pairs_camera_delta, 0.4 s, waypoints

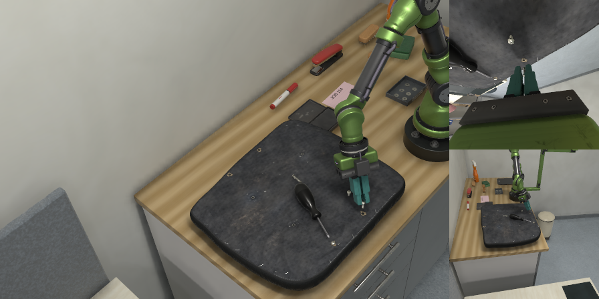R 338 119 1432, 21 92 33, 96 -25 10, 9. Camera 1271, -11 -69 -72

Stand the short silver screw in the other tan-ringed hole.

position x=+2 y=+9 z=+10 rotation rx=-0.1 ry=+0.2 rz=+0.0 grip=-9
